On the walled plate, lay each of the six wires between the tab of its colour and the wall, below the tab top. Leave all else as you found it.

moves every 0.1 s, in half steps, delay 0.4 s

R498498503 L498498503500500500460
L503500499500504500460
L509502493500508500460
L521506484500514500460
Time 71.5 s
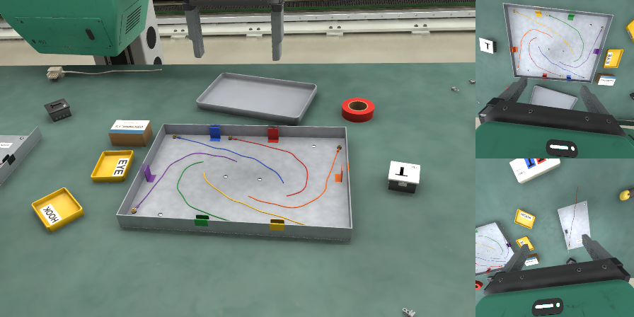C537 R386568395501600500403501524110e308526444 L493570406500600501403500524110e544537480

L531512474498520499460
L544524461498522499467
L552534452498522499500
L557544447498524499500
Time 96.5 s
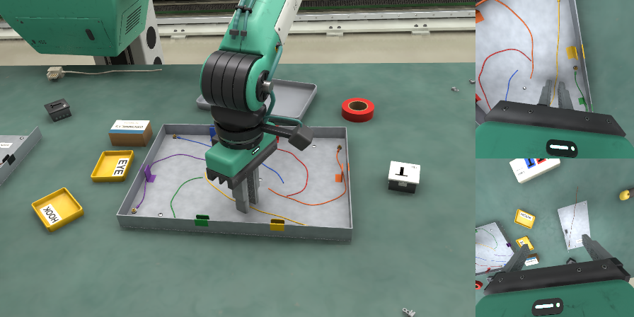C537 R386567395501600500403501524110e309526444 L493620377500600500441500419014e526521453

L499500502498500499500
hold
hold
hold
L500484500500506500500
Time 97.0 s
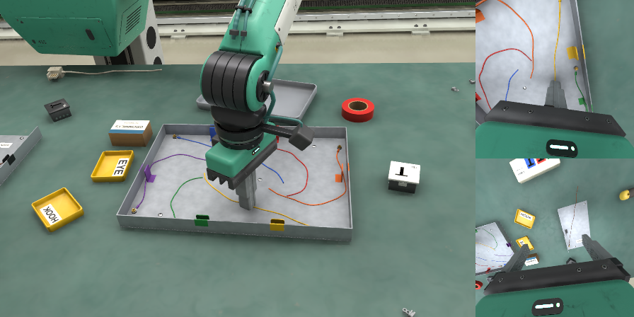C537 R386568395501600500403500524110e309526444 L493620377500600500442500419000e526521453

L502466497500514500500
L503450488500520500500
L503444479500524500500
L501450466500526500500
L499462458500526500500
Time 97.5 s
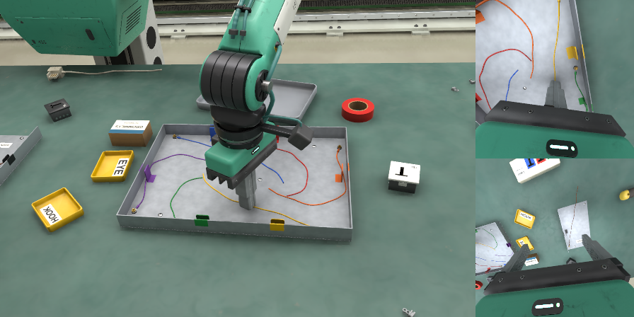C537 R386568394501600500403500524110e309526444 L493618377500600500439500421000e526521454

L499476455499526497500
L501488459499524497500
L499494469500516500500
L499496483499508502500
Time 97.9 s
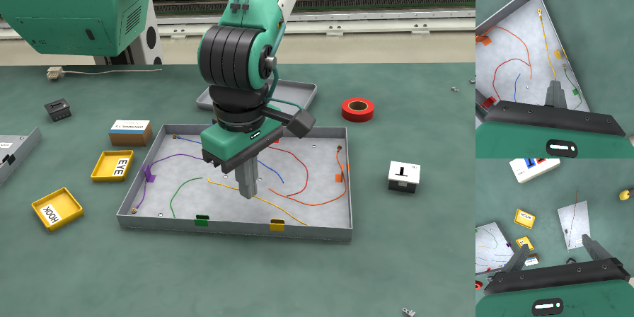C537 R386567395501600500403501524110e309526444 L494608371500600500426500433000e524519451

hold
L500496500
hold
hold
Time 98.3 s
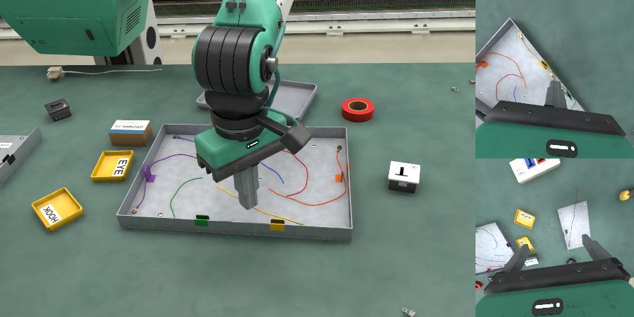C537 R386568394501600500403500524110e309526444 L494606363500600501417500444000e520520446

L494508503
L487520506
L486526512
L488524516
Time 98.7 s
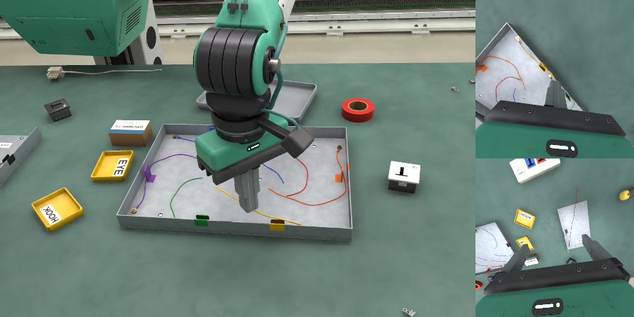C537 R386568395501600500403500524110e309526444 L494606362500600500417500445000e520520446

L492518525
L496512530
L496516526500492500500
L495522516500482500500e493498491
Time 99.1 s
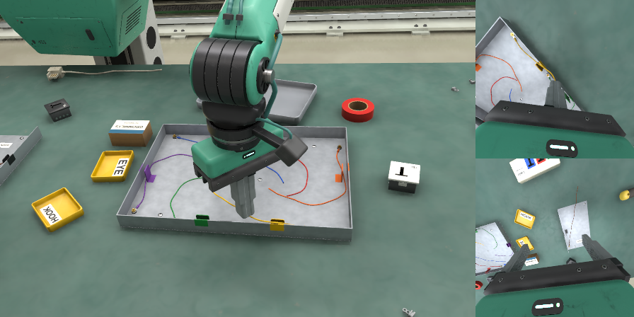C537 R386568394501600500403500524110e309526444 L492610363500600500417500445000e520521446

L495524509500476500500
L496518507500476500514
L499508506500486500500
L500500504
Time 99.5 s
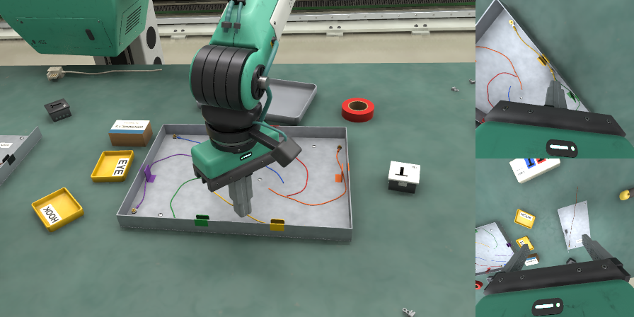C537 R386567395501600500403500524110e309526444 L491615368500600500419500441000e521521447

hold
hold
hold
L499480502
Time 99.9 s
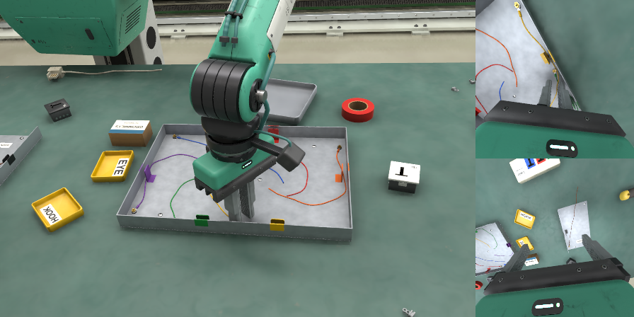C537 R386568394501600500403500524110e308526444 L491618369500600500427500431014e521521446

L500464504
L503458511500502500500
L509464519500506500500
L520476533500510500500
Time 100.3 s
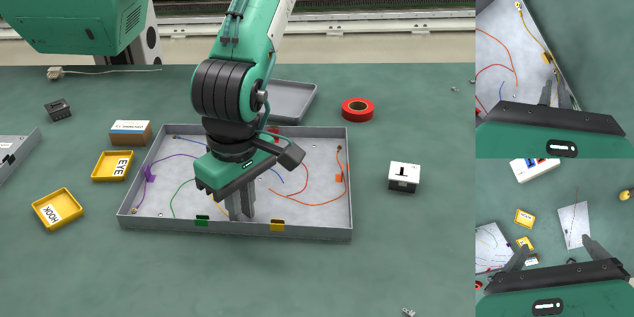C537 R386568394501600500403500524110e308526444 L491617369500600500427500431014e521520447

L529488550501514498500
L540496566501514498500
L547496579500514500500
L549496582500514500500e557538585
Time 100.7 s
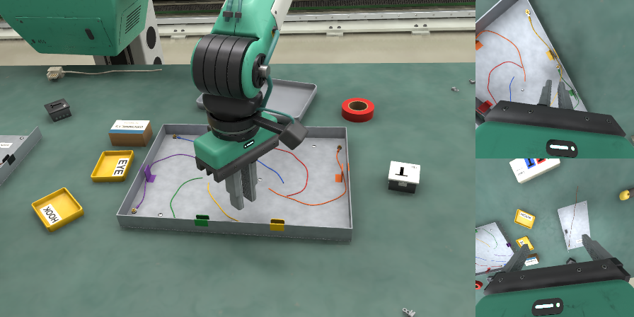C537 R386568395501600500403501524110e308526444 L493610372500600500425500434014e525519453

L548496580501514498500e534506576
L547496579501512498500e517478570
L545494578501512498500e514476571
L541496568501512498500e510480562
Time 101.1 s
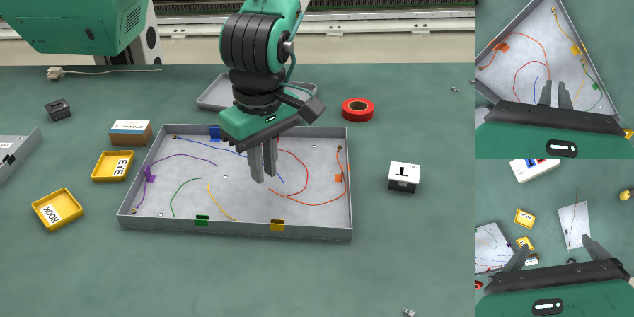C537 R386568395501600500403500524110e309526444 L502610387500600499418499443014e537526469

L533498554501512498500
L523498537503508499500
L511496520
L506496510501502498500
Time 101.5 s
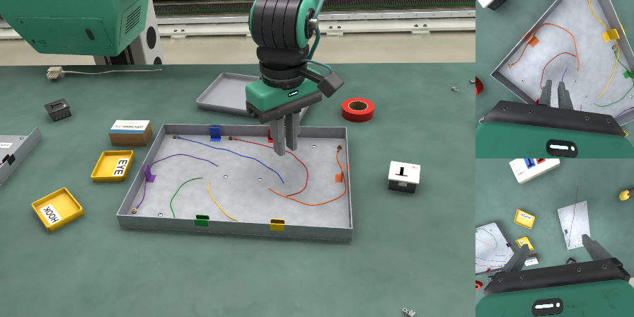C537 R386567395501600500403501525110e308526444 L511610402500600499413499451014e540522484

hold
hold
hold
L496516502
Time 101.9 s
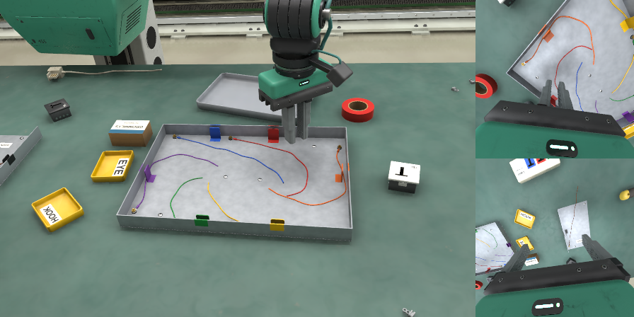C537 R386568394501600500403500524110e308526444 L514610406500600500411500455014e540518489

L496532502
L496540502
L497536501
L498526503
L498514503
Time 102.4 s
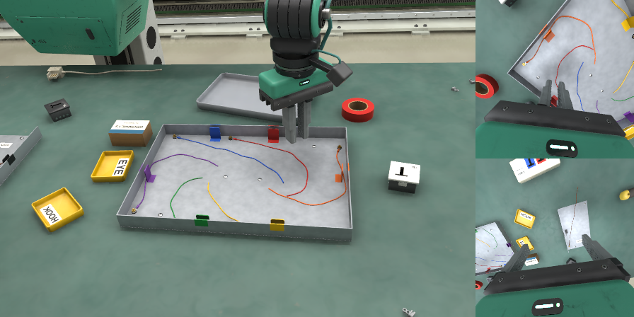C537 R386568395501600500403501524110e308526444 L514613407500600500411500455014e540520488

L499506502
L499502502
L499502502
L499502502500500500486
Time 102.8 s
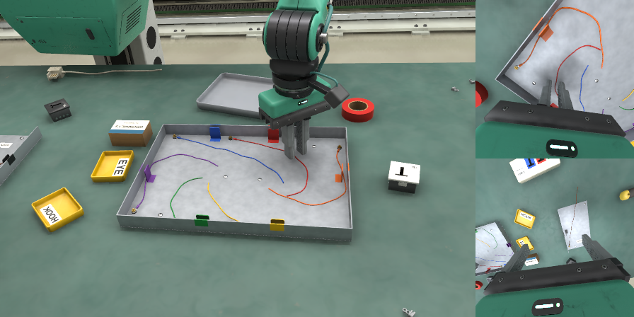C537 R386568394501600500403500524110e308526444 L514620407500600500411500455014e541523486

hold
hold
hold
hold
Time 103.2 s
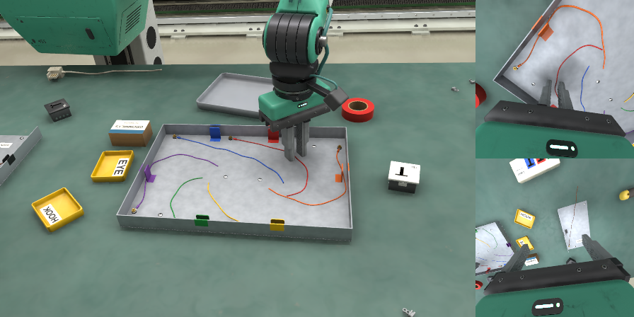C537 R386568395501600500403501524110e309526444 L514620407500600500411500455014e541523486

hold
L498486503500502500500
L495470509
L494456518498504499500
L495452527
L496456537500504500500
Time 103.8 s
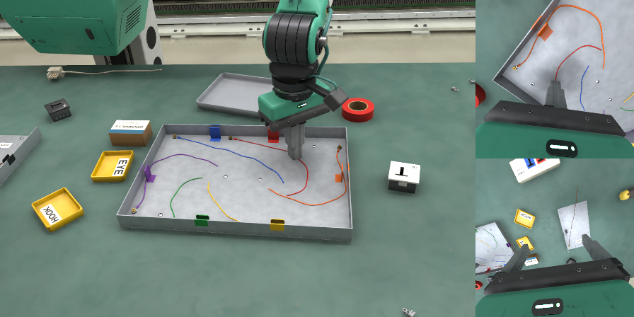C537 R386568394501600500403500524110e309526444 L514620407500600500411500455000e541523486

L497466545500504500500
L499480546500504500500
L498488543
L500494532500502500500
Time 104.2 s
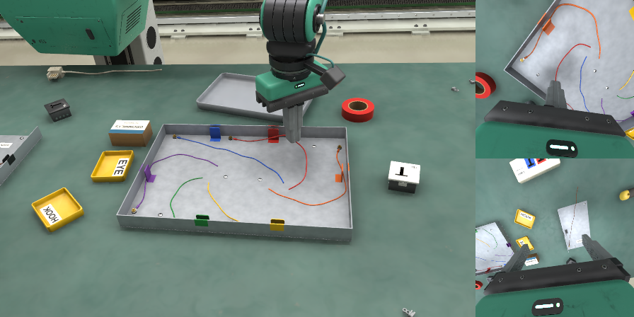C537 R386568395501600500403501524110e308526444 L513611411500600500410500457000e539516492

L499496521500502500500
L498498511
hold
hold
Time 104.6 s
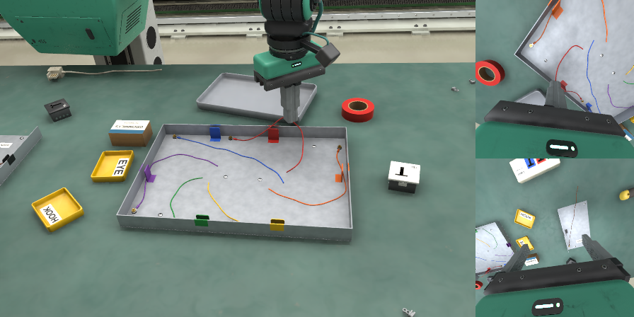C537 R386568395501600500403500524110e309526444 L513608420500600500409500459000e537510499

hold
L503506502
L506516501
L508520495
L506516490
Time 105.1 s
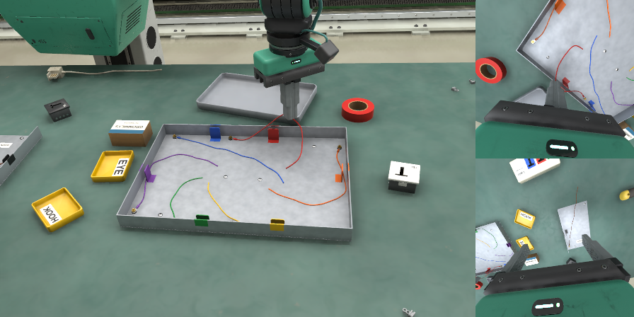C537 R386568395501600500403500524110e309526444 L513608421500600500408500460000e537510500

L503512483
L501510479
L501518482500494500500e506518471
L504528489500486500500
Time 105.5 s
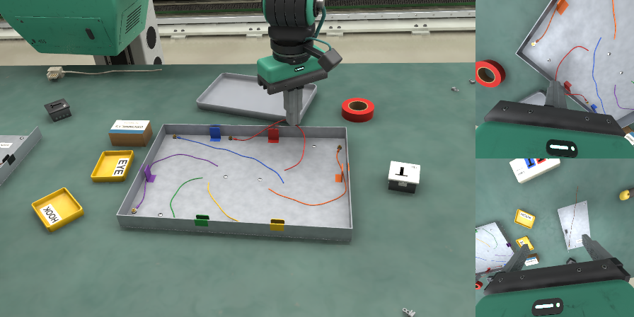C537 R386568395501600500403500524110e309526444 L514612419500600500408500460000e538512498

L503528495500484500500
L501520498500484500514
L500508500
hold
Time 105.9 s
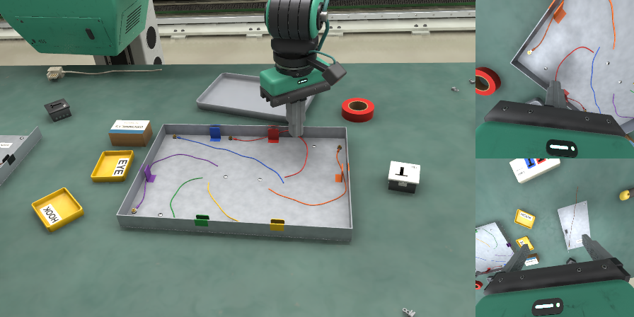C537 R386568395501600500403501524110e309526444 L515617415500600500410500456000e539515493

L499498502
hold
hold
L499480502
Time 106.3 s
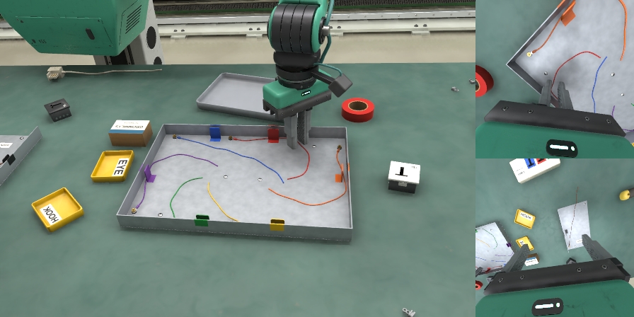C537 R386568395501600500403501524110e308526444 L515620415500600500414500449014e540517491

L496464502498498499500
L490456501498494499500
L483460501500488500500
L469472498500482500500
L455486494500478500500
L441494490500476500500
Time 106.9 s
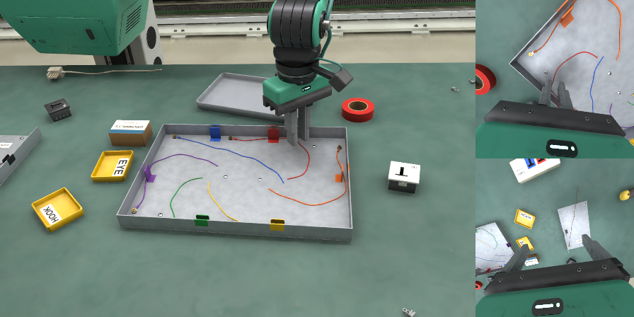C537 R386568395501600500403500524110e308526444 L515615415500600500414500448014e539514493

L429498491499476502500
L424498490499476502500e498514457
L429498491499476502500e494512455
L441498493500480500500
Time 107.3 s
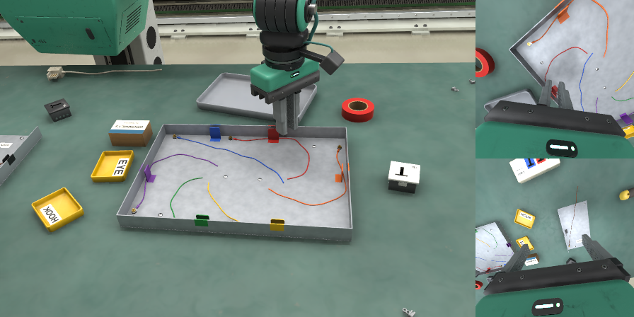C537 R386568395501600500403500524110e309526444 L508611413501600500422500437014e538513490

L456498495499484502500
L472498497499488502500
L484498500
L495498501500498500500
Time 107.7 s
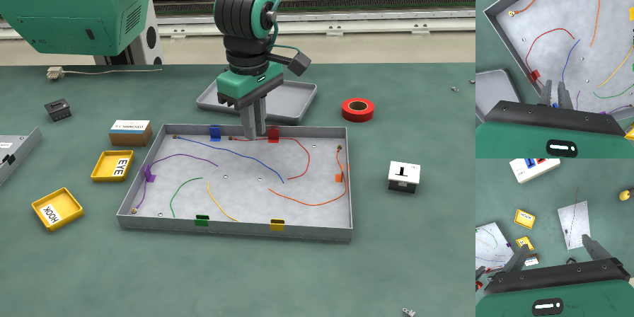C537 R386568395501600500403500524110e309526444 L493611411501600500434500424014e537515482

hold
L499498502
hold
L499500502
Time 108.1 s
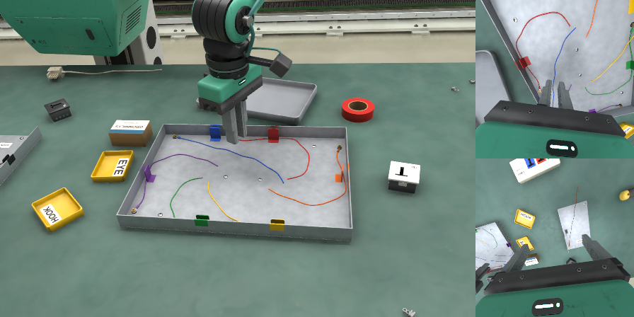C537 R386568395501600500403500524110e309526444 L488611410500600500440500420014e536516480

L500514504
L500528504
L498536503
L499534502
L499524502
L501514503
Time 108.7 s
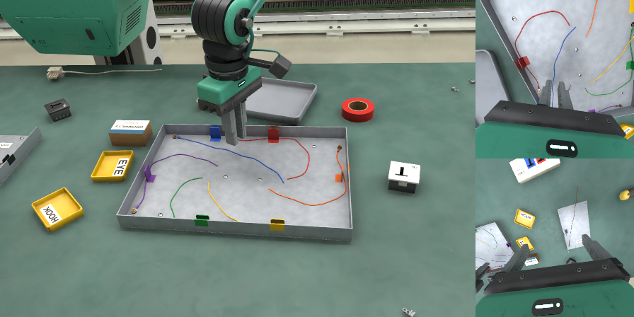C537 R386568395501600500403501524110e309526444 L488613410500600500440500420014e537518478

L498506503
L498502503
L499502502500500500486
hold
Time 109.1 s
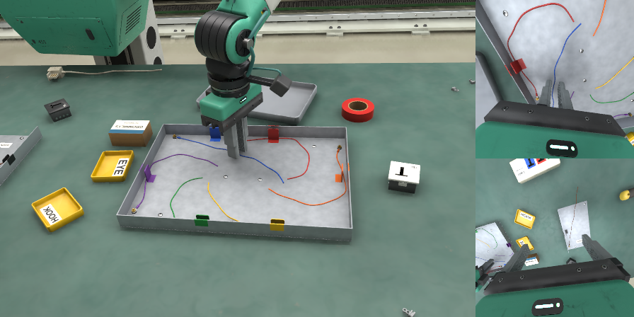C537 R386568394501600500403500524110e309526444 L488620410500600500440500420014e537521476

hold
hold
hold
hold
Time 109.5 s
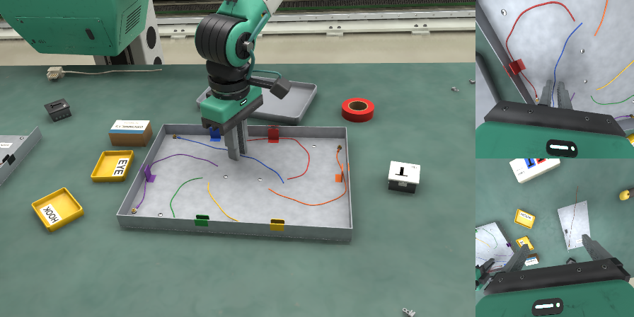C537 R386568395501600500403501524110e309526444 L488620410500600500440501420000e538521476

L497486505498506499500
L496468507498512499500
L496450519500518500500
L495444532500524500500
L496450542500526500500
L497462549500524500500
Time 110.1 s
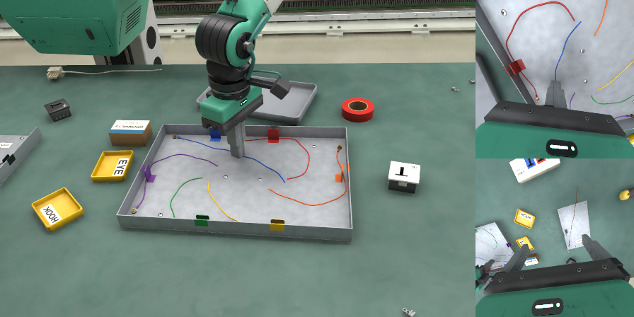C537 R386568394501600500403500524110e309526444 L488618410500600500438500422000e537519477

L498476550500524500500
L498488547500522500500e494478534
L498494536500516500500
L496496523501508498500
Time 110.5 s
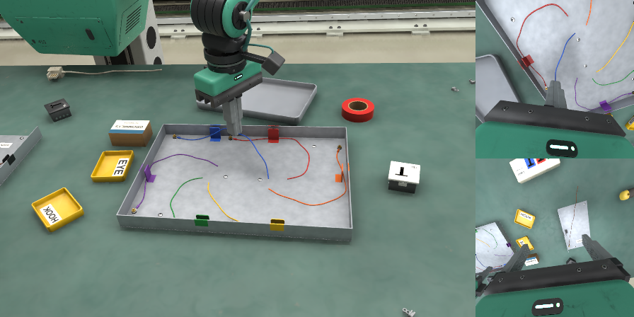C537 R386567395501600500403501524110e309526444 L488608417500600500426500433000e537513487

L497498512
hold
hold
L499498502
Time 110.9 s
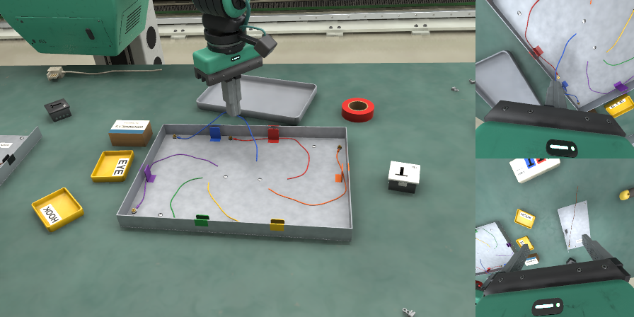C537 R386568395501600500403501524110e309526444 L487606425500600499417499444000e536509493

hold
L499500502
L506510501
L512520500
L513524494
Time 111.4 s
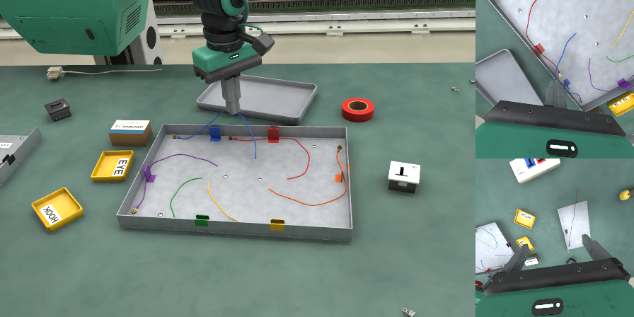C537 R386568395501600500403500524110e309526444 L487606426500600500417500444000e536509493

L508524486
L503518479
L501514475
L502516480500490500500
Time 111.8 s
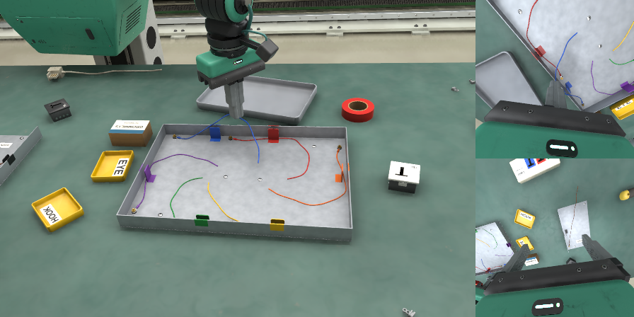C537 R386568395501600500403501524110e309526444 L489610425500600500417500444000e537511492

L504524489499482502500
L501522494499478502500
L501518498500478500514
L500508500500486500500
